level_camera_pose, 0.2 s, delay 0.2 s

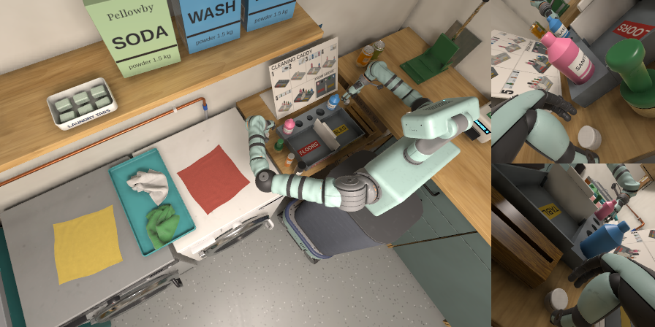R 630 1195 908, 0 100 0, -90 0 -44, 46, tips 12 10 104, 18 68 105, 3 68 105. L 167 1193 680, 0 100 0, -70 0 -72, 59, tips 13 -3 105, 18 -76 106, 3 -75 106. Base. Camera 1234, 4 92 39, 100 -4 0
R658799477500600500410500456046t500500500i500500500m500500500 L542798420500600500430500428059t500500500i500500500m500500500 B500500500

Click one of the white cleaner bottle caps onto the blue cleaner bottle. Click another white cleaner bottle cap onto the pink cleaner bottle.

R658804477500600500410500456046 L541804420500600500430500428051t500494500i500504500m500505499
